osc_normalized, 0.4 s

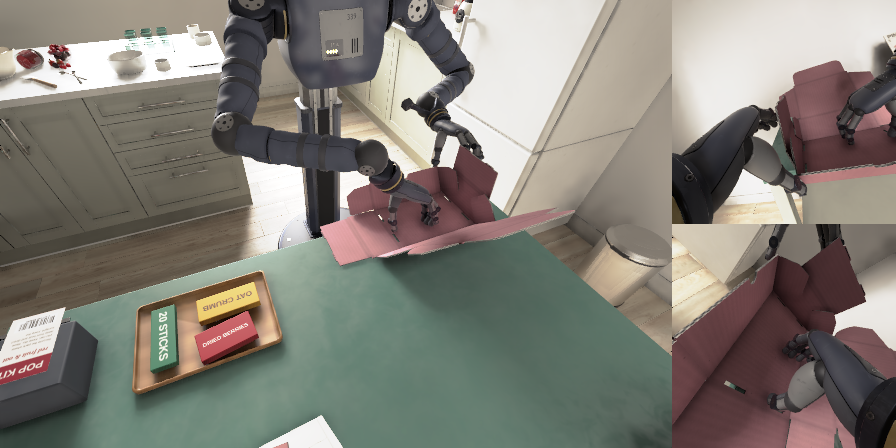R 552 5 877, 22 2 -98, 2 100 2, 69, tips 13 5 123, 19 90 125, 4 89 125, -12 90 121, -28 91 108. L 461 175 944, 63 -29 -72, -77 -25 -58, 96, tips 15 12 123, 21 -107 123, 4 -106 126, -12 -107 122, -28 -104 102. Base. Camera 1011 -369 1419, -67 26 -70, 37 93 0

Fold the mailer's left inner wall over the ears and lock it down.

[0.000, 0.000, 0.000, 0.000, 0.000, 0.000, -0.42, 0.000, 0.000, 0.000, 0.000, 0.000, 0.000, 0.000, 0.000, 0.000, 0.000, 0.000, 0.000, 0.000, 0.000, 0.000, 0.221, -0.036, 0.015, -0.014, 0.126, 0.089, -1.00, 0.000, 0.000, 0.000, 0.007, 0.044, 0.013, 0.000, 0.000, 0.000, 0.000, 0.000, 0.000, 0.000, 0.000, 0.000, 0.000, 0.000, 0.000]
